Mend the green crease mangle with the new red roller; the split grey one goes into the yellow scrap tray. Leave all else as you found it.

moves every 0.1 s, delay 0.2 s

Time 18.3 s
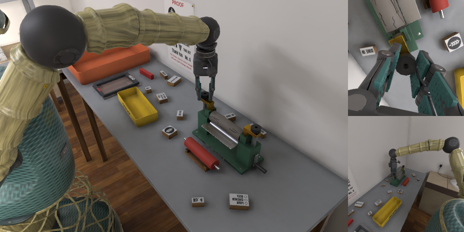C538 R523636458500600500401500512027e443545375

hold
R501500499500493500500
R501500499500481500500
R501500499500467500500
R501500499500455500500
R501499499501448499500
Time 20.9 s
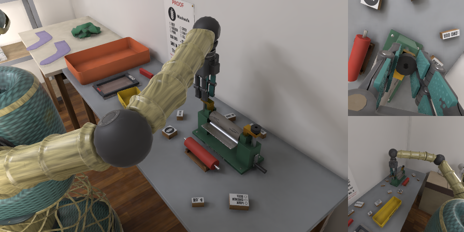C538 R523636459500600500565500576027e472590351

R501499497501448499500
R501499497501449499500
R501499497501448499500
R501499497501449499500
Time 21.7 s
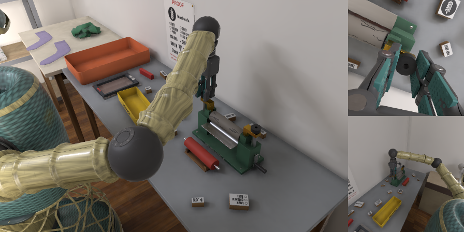C538 R523636459500600499428501570027e476601351

R501499497500499500500
hold
hold
R499500501500502500500
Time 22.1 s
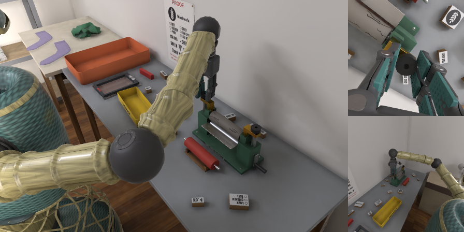C538 R523635458500600499419500559041e476602350

R499500501500511500500
R500500500500523500500
R500500500500537500500
R500500500500547500500
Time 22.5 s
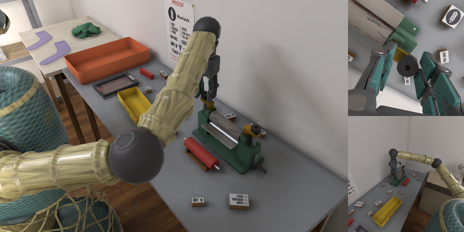C538 R523635458500600500423500564040e476601350

R499499500500550501500
R500499500499551501500
R500500501499552501500e496488502
R500500501499552500500
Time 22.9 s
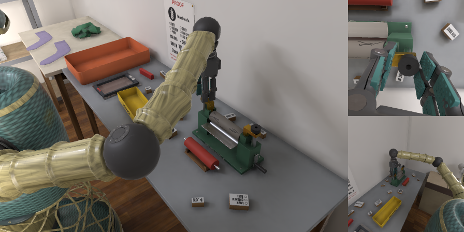C538 R523635458500600500477500597040e474596350

R500499500500551500500
R499499500500551500500
R500499500500552500500
R500500500499551500500
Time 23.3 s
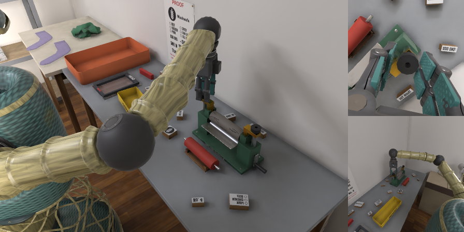C538 R523636458500600500553500585040e472590350

R500499501499551501500
R500499501500551501500e494487503
R500500501500551500500
R499500500499553500500
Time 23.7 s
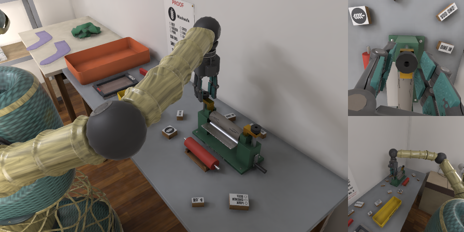C538 R523635458500600499597500522040e469583352

R499499501499554500500
R499499501500554500500
R500500500500554500500
R500499499500554500500
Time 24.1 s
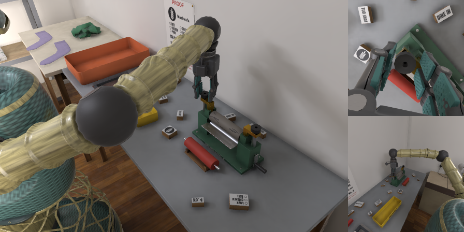C538 R523635458500600499584500445040e465575354

R500499500499554501500
R500500501499554501500
R500500501500553500500
R500499500500553500500
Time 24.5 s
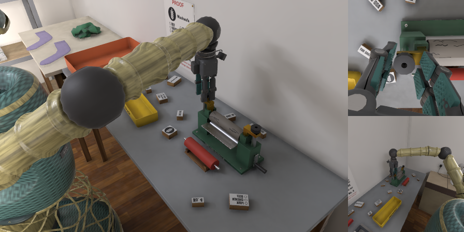C538 R523635458500600500517500401040e460566357

R500499500500554500500
R500500501499554500500
R500499501499553501500
R500499500500554501500
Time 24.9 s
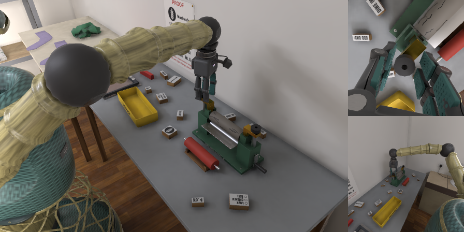C538 R523636458500600500439500421040e453557363

R500500500500549500500
R499500500499538500500
R500499501499524500500
R500499500500511500500
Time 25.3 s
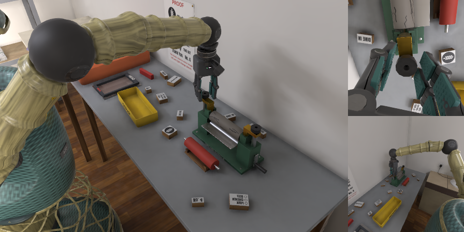C538 R523636458500600500401500487040e446548371

R500500500
R500500500500500500500
R500500500500500500480
hold
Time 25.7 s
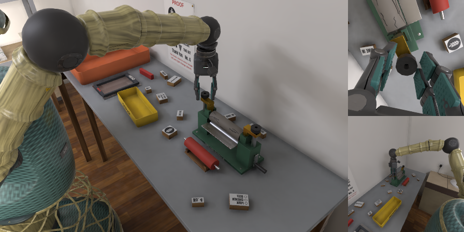C538 R523635458500600500400500510040e444546374

hold
hold
R501500500
R501500500500500500492
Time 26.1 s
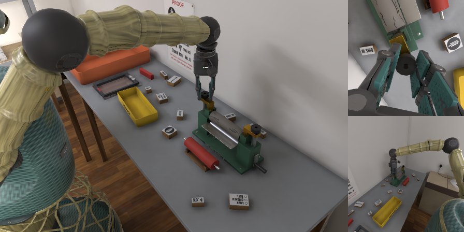C538 R523635458500600500400500510027e444546374

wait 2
R501500500500488499500
R501500500500475499500
R501500500500462500500
R501500499500451499500
R501500499501447499500
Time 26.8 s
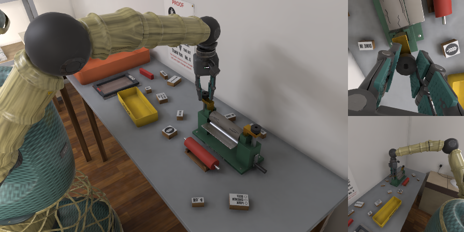C538 R523635458500600500400500492027e446548371

R500500499501446499500
R500500499501445499500
R500500499501445499500
R500500499502446500500
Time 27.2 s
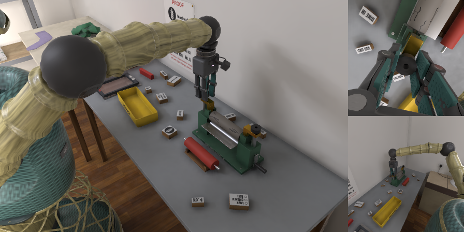C538 R523635459500600499434499425027e453557364

R500500498502445500500
R500500498502445500500
R500499498501446500500
R500499498501445500500
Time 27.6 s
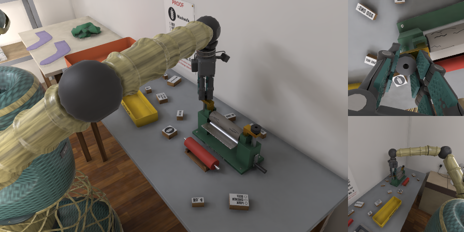C538 R523635459500600499511499401027e460566358

R500500498501446500500
R500500497501445500500
R500500497501446500500
R501500497501446500500
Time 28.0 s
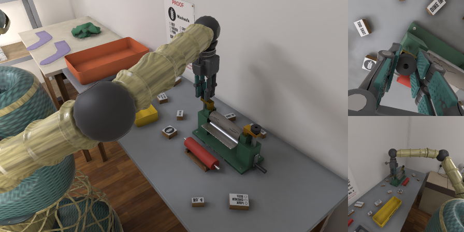C538 R523635459500600499580499440027e465576354

R501500497501448500500
R501500497500448500500
R501500497500448500500
R501500497500448500500
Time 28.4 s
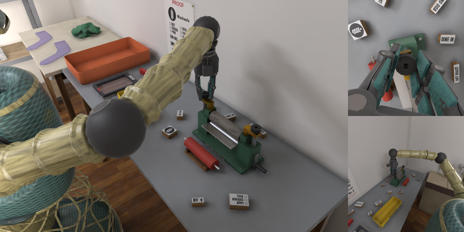C538 R523635459500600500597500526027e470586351

R501500497501449499500
R501500497501448499500
R501500497501448499500
R501500497500449499500
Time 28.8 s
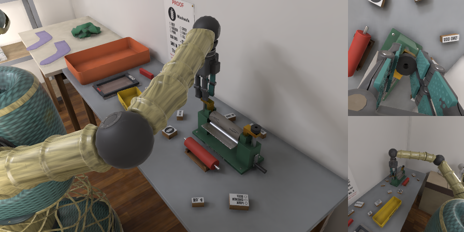C538 R523635459500600500550500587027e473593351

R501500497500448499500
R501500497501448499500
R501500497501449499500
R501500497501453499500
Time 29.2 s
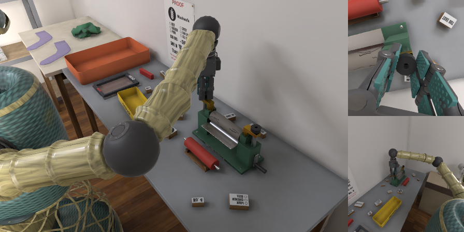C538 R523635459500600500474500597027e475598351

R501500497501463500500
R501500497500475500514
R501500497500488500500
hold
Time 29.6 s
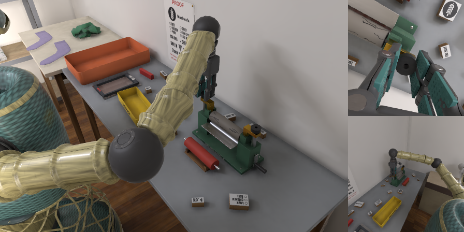C538 R523635459500600500425500566027e476601351

hold
R499499501500505500500
R499499501500516500500
R500499500500529500500
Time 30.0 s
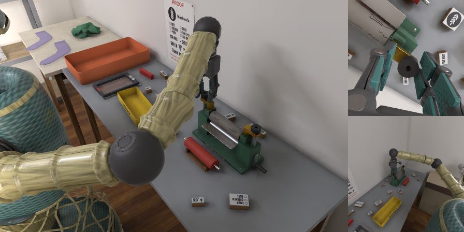C538 R523635458500600500419500559041e476602350

R500500500499542500500
R500500500499549500500
R500500501500551501500
R500499500500552501500e496490500
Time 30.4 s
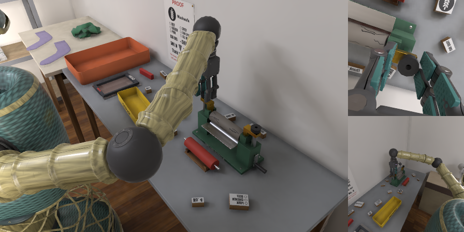C538 R523635458500600500449500586041e475599350

R500500500499551500500
R500500500499552500500
R499499501500552500500
R499499500500552500500
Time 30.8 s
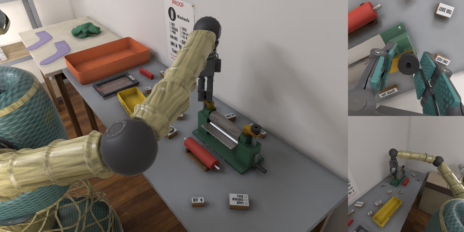C538 R523635458500600499534500594041e473592351

R500499500500551501500
R500499500499552501500
R500500501499552500500e494486503
R500500501500552500500
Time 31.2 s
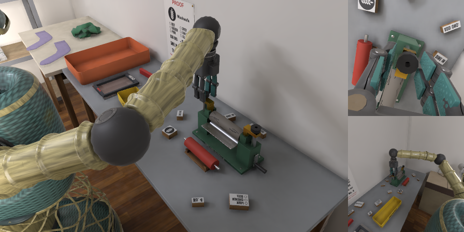C538 R523635458500600500586500551041e470586351

R500500500500551500500
R500499500499551500500
R499499501500553500500
R499499501500554501500
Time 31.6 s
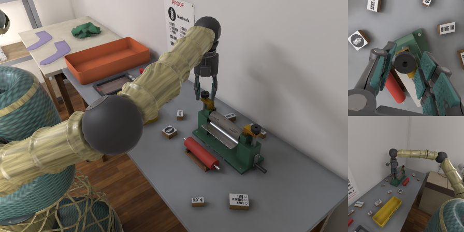C538 R523635458500600500597500475041e467580352

R500500500500554501500
R500500500499554500500
R500499500499554500500
R500499501500554500500
